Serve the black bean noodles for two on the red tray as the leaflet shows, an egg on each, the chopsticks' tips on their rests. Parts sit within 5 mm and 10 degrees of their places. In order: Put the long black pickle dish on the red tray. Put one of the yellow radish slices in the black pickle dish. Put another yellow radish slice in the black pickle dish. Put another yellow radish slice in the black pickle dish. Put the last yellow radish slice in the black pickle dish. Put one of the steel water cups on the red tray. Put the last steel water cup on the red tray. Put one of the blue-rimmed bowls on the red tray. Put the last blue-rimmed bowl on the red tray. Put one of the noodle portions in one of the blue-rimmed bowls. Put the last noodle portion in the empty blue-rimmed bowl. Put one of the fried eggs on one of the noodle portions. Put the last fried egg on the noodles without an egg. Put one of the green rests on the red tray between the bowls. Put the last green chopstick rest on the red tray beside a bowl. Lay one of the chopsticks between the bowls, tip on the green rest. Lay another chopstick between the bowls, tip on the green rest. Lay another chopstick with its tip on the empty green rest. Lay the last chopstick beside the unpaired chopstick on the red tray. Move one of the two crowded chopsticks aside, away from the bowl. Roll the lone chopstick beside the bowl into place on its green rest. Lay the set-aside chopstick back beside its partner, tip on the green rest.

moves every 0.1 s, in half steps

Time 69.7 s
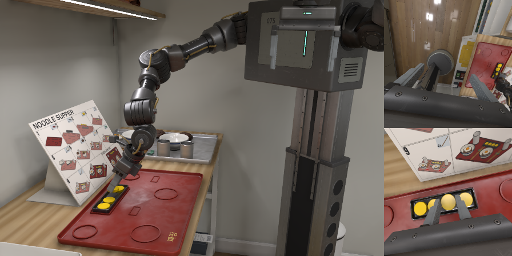C515 R436621498448585508515500599035e468525543 L562515434500600500403500523110e610433396

R500518500
R500514500500500500507
hold
R502504501
hold
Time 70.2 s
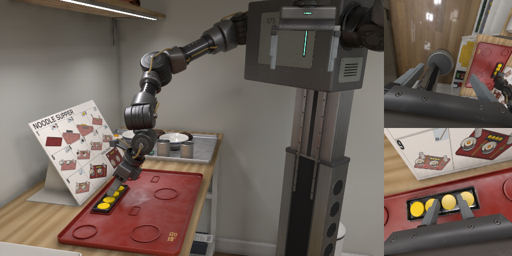C515 R436625498448585508515500599042e469527542 L562515434500600500403500523110e610433396

hold
hold
R500482500
R500470500e490490512
R500478500e495510523
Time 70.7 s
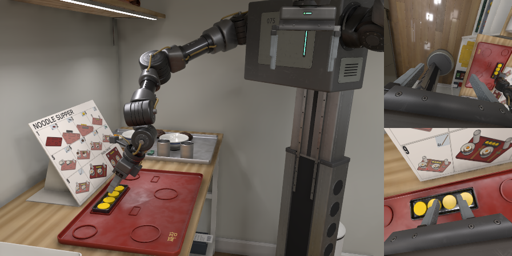C515 R436621498448585508515500599042e468525543 L562515434500600500403500523110e610433396

R502494501e502532530
Re508542531
R497500501500500500500e513546532
Re514544530
Re518544528
